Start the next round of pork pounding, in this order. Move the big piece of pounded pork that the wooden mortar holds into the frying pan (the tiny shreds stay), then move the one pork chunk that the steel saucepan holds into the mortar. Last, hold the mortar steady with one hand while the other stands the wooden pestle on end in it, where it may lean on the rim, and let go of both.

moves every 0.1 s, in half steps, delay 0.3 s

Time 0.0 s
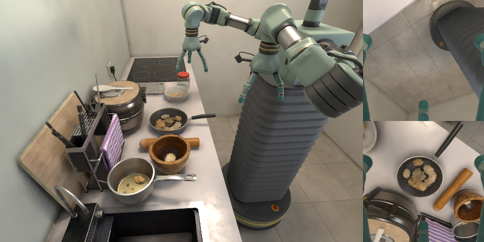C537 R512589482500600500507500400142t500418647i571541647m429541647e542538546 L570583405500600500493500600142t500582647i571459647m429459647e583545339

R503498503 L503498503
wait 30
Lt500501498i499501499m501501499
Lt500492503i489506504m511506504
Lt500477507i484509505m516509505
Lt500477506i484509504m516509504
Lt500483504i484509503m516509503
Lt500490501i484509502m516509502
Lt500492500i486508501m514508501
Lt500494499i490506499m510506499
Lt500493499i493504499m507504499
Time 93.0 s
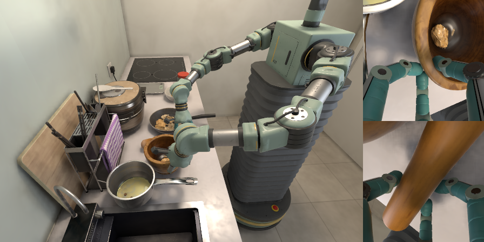C537 R506659425514591462498538592041t500460647i517515643m483515643e544585498 L493646373479591536455458579011t500522646i507494642m493494641e575576347

R512468510469506477500 Li504510499m496509500
R512466510466508475500
R514468511464508475500
R511468512464510475500
R511470512462512477500
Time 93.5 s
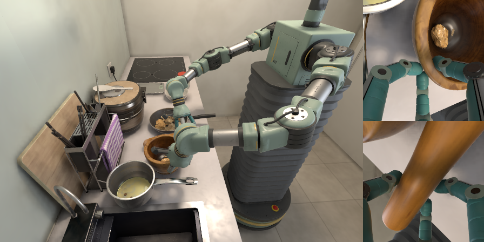C537 R508653426527579445509555583041t500459647i517514643m483515643e543587504 L493646373479591536455458579011t500522646i507494642m493494642e575575347

R510468510464514475500
R508470509464514475500
R506470508464516475500t500533487i501479495
R505470507464518475500
R502470507466520475500
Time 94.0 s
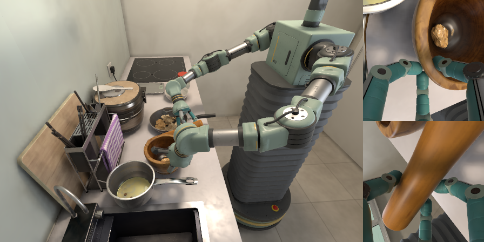C537 R509645427534552422530573561041t500459647i517514643m483515643e545596514 L493646373479591536455458579012t500522646i508494642m492494642e575575347

R501470506466520475500
R497468503468520473500
R495468503469522474500
R492466504470522473500t500534487i501480496m500478495
R490466502472524471500
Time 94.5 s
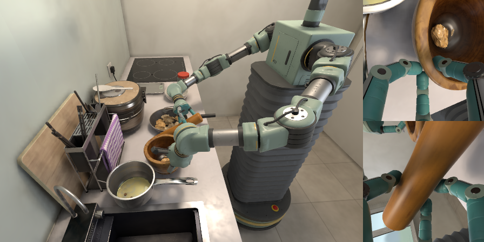C537 R509639427529526408549578538041t500459647i517513643m483515643e548603519 L493646373479591536455458579012t500522646i508494642m492494642e575576347

R487464500476524470500
R483462499477526468500
R477460499480524468500
R470460499482524465500
R464458496487524463500
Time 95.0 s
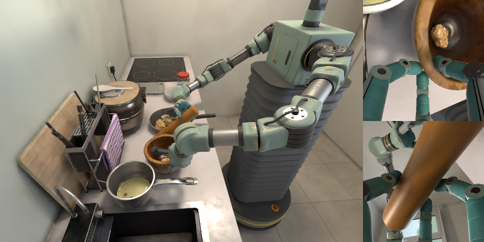C537 R505632427514501401570570511041t500459647i518513643m483515643e554612523 L493646373479591536455458579012t500522646i508494642m492494642e575576347

R461460497488524461500
R460460495489524463500
R457462496491526464500i500481495m498479495
R457464493492528465500
R457466493494530464500
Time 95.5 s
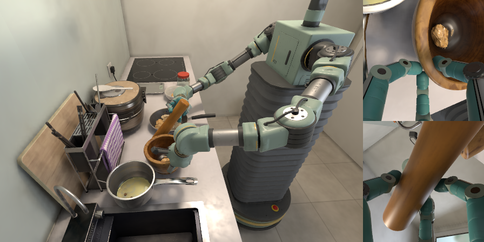C537 R496623426493488401587548488041t500459647i518513643m484514643e558617524 L493646373479591536455458579012t500522646i508494642m492494642e575576347

R458458491494530466500
R458442494493532468500
R463414495493532471500
R467386499492534475500
R473370498491534477500
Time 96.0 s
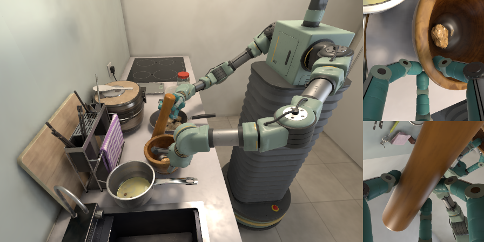C537 R485616424469488406592522467041t500459647i518513643m483514643e559618525 L493646373479591536455458579012t500522646i508494642m492494642e575576347

R476364498489534478500
R485380477491536480500
R499406445496538483500
R518442409499538486500
R531466388502536488500
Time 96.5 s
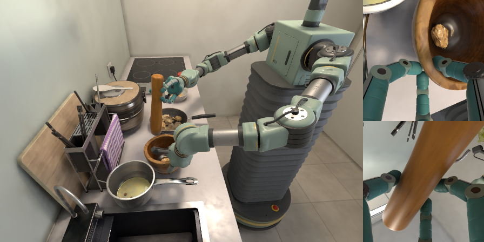C537 R477591423444490418582501443041t500458647i518513643m483514643e548602532 L493646373479591536455458579012t500522646i508494642m492494642e575576347

R535484392502530491500
R529490412501524496500
R519494446500518497500
R510494475
hold
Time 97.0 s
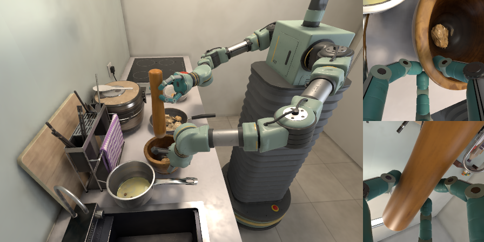C537 R481582403424496436565493424041t500458647i518513643m484514643e543590512 L493646373479591536455458579012t500522646i508494642m492494642e575576347

hold
R502496504
hold
R503506503498500499500
R502526507495500496500
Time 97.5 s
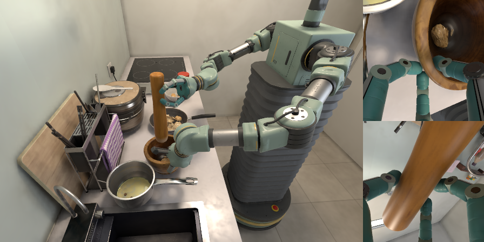C537 R482581398420497440560492420041t500458647i518513643m484514643e545591502 L493646373479591536455458579012t500522646i508494642m492494642e575575347

R502550510494500495500
R500572513493500496500e520544504
R499576514494500498500
R499570514494500498500
R498554512494500498500
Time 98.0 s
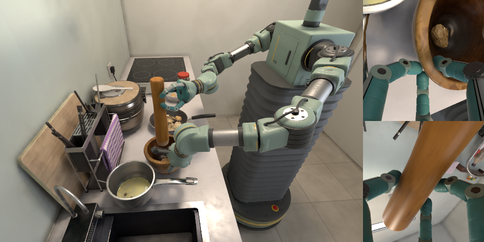C537 R482590399420497440559488420041t500458647i518513643m484514643e547597502 L493646373479591536455458579012t500522646i508494642m492494642e575575347

R498546512494500498500
R501532508
R502516507
hold
hold
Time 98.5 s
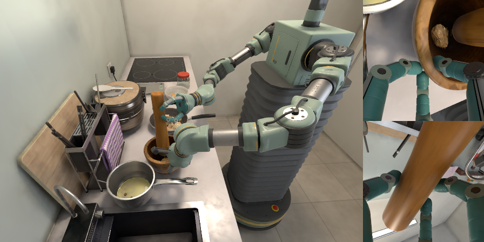C537 R481603401420496441559484421041t500458647i518513643m484514643e551604503 L493646373479591536455458579012t500522646i508494642m492494642e575575347

hold
R502496501
R502500501
R503504503
R503506503
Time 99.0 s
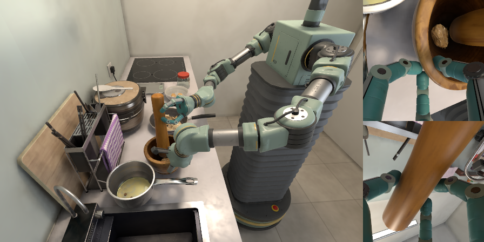C537 R481604401420496441559484421041t500458647i518513643m484514643e552606503 L493646373479591536455458579012t500522646i508494642m492494642e575575347

R503508503
R502508504
R502512504
R503496503 L503496503500500500500
hold
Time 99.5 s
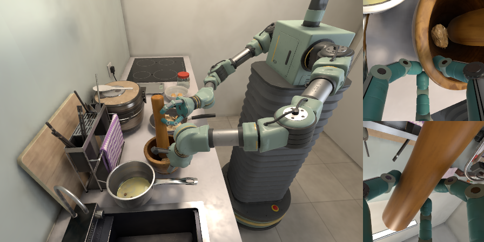C537 R481606401420496441559484421041t500458647i518513643m483514643e553607503 L493646373479591536455458579012t500522646i508494642m492494642e575575347

hold
hold
hold
hold
R498498509494500498500
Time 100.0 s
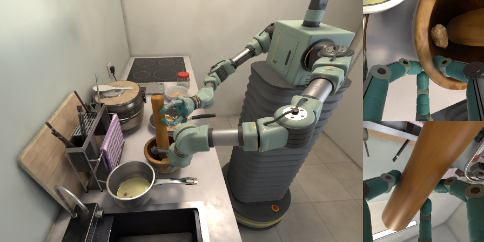C537 R481606401420496441559484421041t500458647i517513643m483514643e553607503 L493646373479591536455458579012t500522646i508494642m492494642e575575347

R493500515491500495500
R488504524484500492500
R489508529479500491500 Lt500482491i502509499
R488512537473500488500
R485516540470500486500
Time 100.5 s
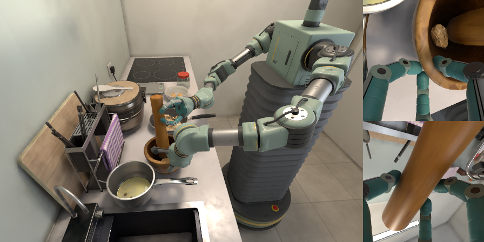C537 R480606402420495441559480422041t500458647i517513643m483514643e553608503 L493646373479591536455458579012t500522646i508494642m492494642e575575347

R483520543469500484500
R484524541467500483500
R488526537467498483500
R490526534469498484500
R493526528473498485500e520522501
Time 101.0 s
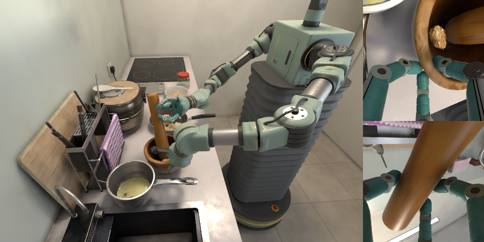C537 R475609411419491442556460428041t500458647i517512643m483514643e556613507 L493646373479591536454459579012t500522646i508494642m492494642e575575347

R492522525476500488500e515518497
R495516522479500491500e512512495
R497512519484500492500 Lt500483492i503508499
R500508513489500494500
R500502510493500496500
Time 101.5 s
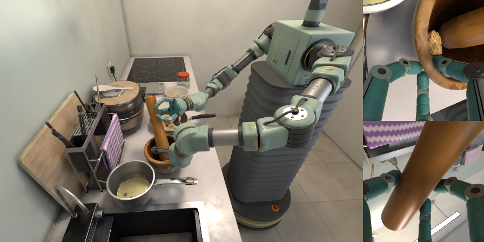C537 R472614417418487444551440439041t500458647i517513643m482514643e561619508 L493646373479591536455458579012t500522646i508494642m491494642e575575347

hold
hold
hold
Rt500512497i505498499m495496499
Rt500479499i509505500m490506501
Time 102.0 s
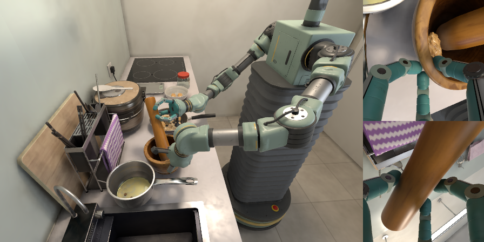C537 R472617419418486445549434444041t500458647i517513643m483514643e563621508 L493646373479591536455458579012t500522646i509494642m491494642e575575347

Rt500478499i514508504m486508504
Rt500478499i514508504m486509504
Rt500487499i515508503m485508503
Rt500494500i516507501m484507501
R503496503t500496501i516507500m484507500
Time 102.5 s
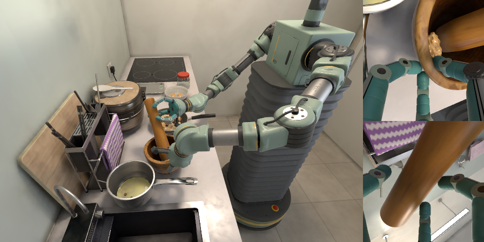C537 R471617420418486445549434443074t500437646i529520646m470521646e563621508 L493646373479591536455459579012t500522646i509494642m491494642e575575347

Rt500497501i516508499m484507499
Rt500496501i513506499m487506499
Rt500495500i509505500m490505499
Rt500494500i506503501m493504500
Ri505503500m494503500
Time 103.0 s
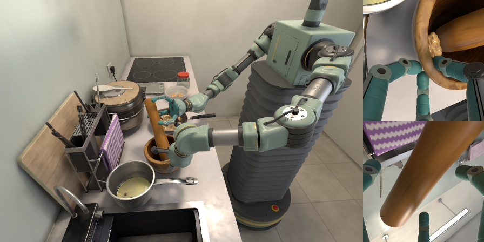C537 R471617419418486445549434443111t500429647i551530646m448531647e563621508 L493646373479591536455458579012t500522646i509494642m491494642e575575347

Rt500499500i505503500m495502500
R506496505t500502500i505503500m496502500 Lt500487494i501506499m499506499
R521500515t500503500i505502500 Lt500495498i500502500m499502500
R538502526 Lt500501500i501500500m499500500
R555504537 Lt500502500i502499500m498499500
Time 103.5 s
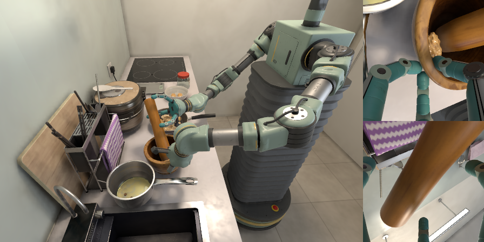C537 R471617420418486445549434443131t500423647i561536647m437536647e563621508 L493646373479591536455458579012t500522646i509494642m491494642e575575347

R562500544 Lt500503499i504498500m497498500
R567488545 Lt500504500i504497501m496497501
R565468544 Lt500508500i512493503m488493503
R562440541e498500558 Lt500505500i513493503m487493503
R555424537e488488552 Li511494503m489494503
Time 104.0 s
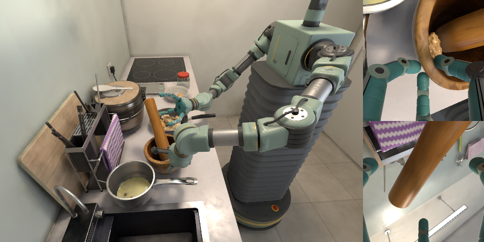C537 R482618427418486445549434443133t500425647i565537647m435537647e569628519 L493646373479591536455458579020t500526646i512492643m489492643e575575347

R544426531e484484541 Li507497502m493497502
R533444522e487486525 L503494503
R520466514 L503478500
R511482506 L505458497
L509438492
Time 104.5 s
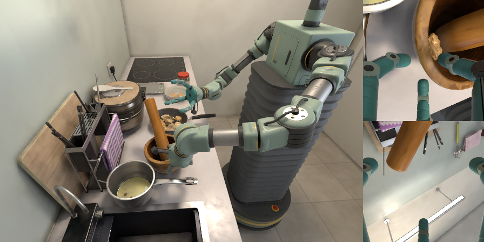C537 R493605434418486445549434443133t500425647i565537647m435537647e568627530 L493646373479591536455458579044t500531646i525485646m475485646e575575347

R503496503 L513430487
L518424478
L525422466
L531418456
L534420450
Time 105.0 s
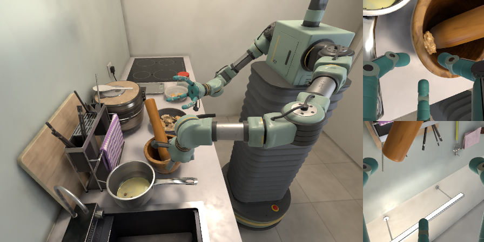C537 R495603435418486445549434443133t500425647i565537647m435537647e567626532 L494635371479591536455458579045t500531646i526485647m474485647e577571345

L530432455
L525450466
L516470484
hold
L503494503
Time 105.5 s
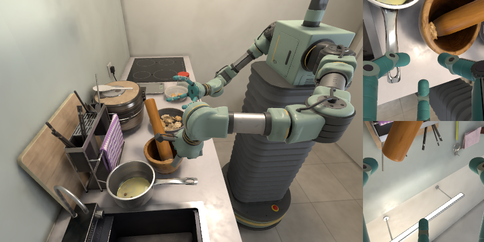C537 R495603435418486445549434443133t500425647i565537647m435537647e567626532 L500619361478591536455458579045t500531646i526485647m474485647e584562338

hold
hold
hold
hold
hold
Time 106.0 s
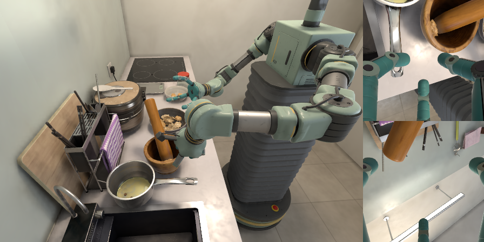C537 R494603435418486445549434443133t500425647i565537647m435537647e567626532 L501617359479591536455458579045t500531646i526485647m474485647e585561337

hold
hold
hold
hold
L503496503
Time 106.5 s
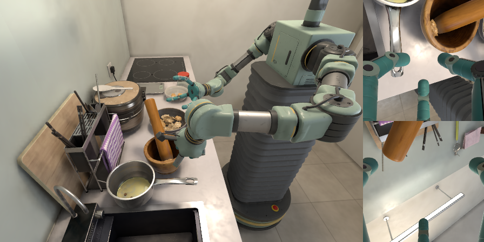C537 R494603435418486445549434443133t500425647i565537647m435537647e567626532 L501617359479591536455458579045t500531646i526485647m474485647e585561337

hold
hold
hold
hold
hold
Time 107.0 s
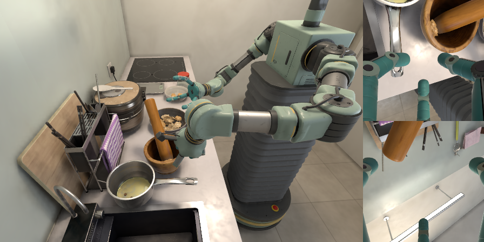C537 R494603435418486445549434443133t500425647i565537647m435537647e567626532 L501617359479591536455458579045t500531646i526485647m474485647e585561337

hold
hold
hold
hold
hold
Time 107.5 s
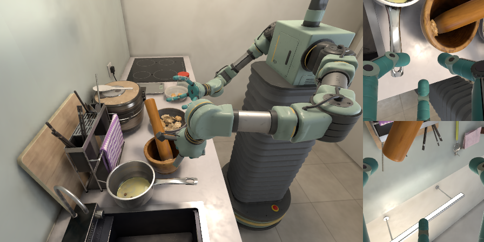C537 R494603435418486445549434443133t500425647i565537647m435537647e567626532 L501617359479591536455458579045t500531646i526485647m474485647e585561337

done
